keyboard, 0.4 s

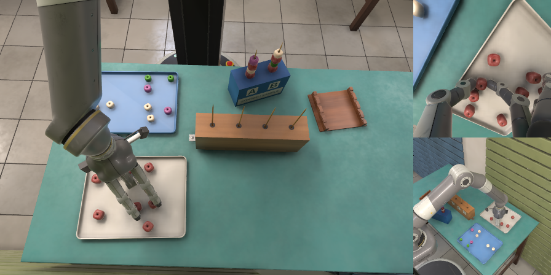R -211 684 172, 2 100 -3, 54 -4 -84, 21, tips 0 -25 176, 30 123 158, 0 20 178, -30 124 158. Base. Camera 1512, 1 93 37, 100 -1 0

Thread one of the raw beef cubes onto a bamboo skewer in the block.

> d4 r24 w1 k1 e1 x17 thumb 0 5 -2 index 0 -11 9 middle 0 -6 -3 ring 0 -10 9
